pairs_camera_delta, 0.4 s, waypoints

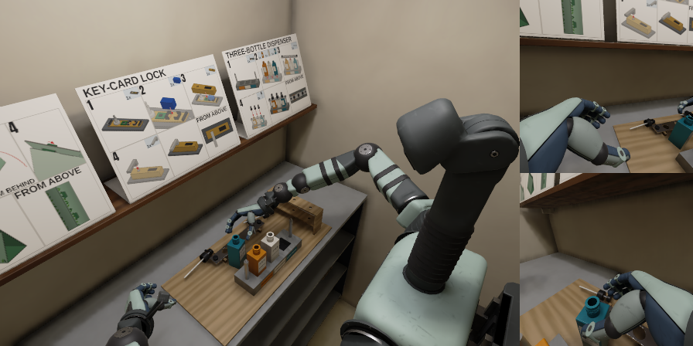R -73 201 1002, -33 92 -21, -90 -24 37, 62, tips 12 2 105, 18 77 106, 3 76 105, -11 77 102. L -233 290 713, 41 16 90, 85 29 -44, 55, tips 12 -6 105, 18 -73 106, 3 -73 105, -11 -73 102. Base. Camera 866, -1 -83 -56

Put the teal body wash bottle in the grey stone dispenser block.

R: position x=-4 y=+21 z=+4 rotation rx=+0.0 ry=-0.4 rz=-0.3 grip=-2 thumb thumb_x=+0 thumb_y=+1 thumb_z=+0 index index_x=+0 index_y=+0 index_z=+0 middle middle_x=+0 middle_y=-2 middle_z=+0 ring ring_x=+0 ring_y=+0 ring_z=+0 | L: position x=+0 y=+0 z=+0 thumb thumb_x=+0 thumb_y=+0 thumb_z=+0 index index_x=+0 index_y=+0 index_z=+0 ring ring_x=+0 ring_y=+0 ring_z=+0
